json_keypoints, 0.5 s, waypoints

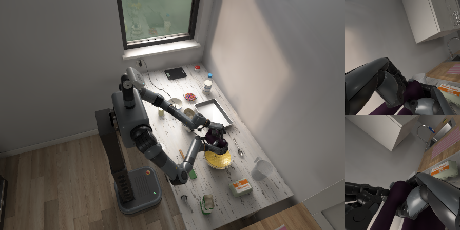R 668 -218 240, 95 30 2, 30 -95 -6, 27, tips 17 18 125, 25 63 123, 6 60 124, -16 81 121. L 641 -197 294, 33 -57 -75, -76 31 -57, 0, tips 23 -43 81, 24 -47 124, 6 -44 75, -13 -41 67. Base. Camera -47 -807 1552, 26 57 -78, 94 -35 6
{"right": {"points": [553.1, -254.3, 237.7, 660.5, -196.0, 241.8, 674.6, -240.7, 238.9], "thumb": [16.9, 17.8, 124.5], "index": [25.0, 63.1, 123.4], "middle": [5.6, 59.5, 124.0], "ring": [-15.7, 81.3, 120.7]}, "left": {"points": [602.2, -128.1, 384.4, 633.6, -193.9, 288.6, 648.9, -200.1, 300.0], "thumb": [23.2, -43.4, 80.6], "index": [23.5, -47.4, 123.8], "middle": [5.6, -44.0, 75.1], "ring": [-13.1, -40.7, 66.8]}, "base": [0.0, 0.0, 0.000]}

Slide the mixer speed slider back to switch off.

{"right": {"points": [552.7, -254.4, 239.2, 662.2, -202.9, 242.6, 672.0, -233.7, 240.0], "thumb": [23.6, 51.8, 117.3], "index": [22.8, 42.2, 116.1], "middle": [5.6, 55.7, 122.6], "ring": [-18.6, 74.4, 120.4]}, "left": {"points": [598.3, -107.9, 384.5, 629.7, -173.6, 288.6, 645.0, -179.8, 299.9], "thumb": [23.3, -44.3, 80.2], "index": [23.5, -47.9, 123.1], "middle": [5.6, -44.4, 74.8], "ring": [-12.6, -40.5, 67.4]}}
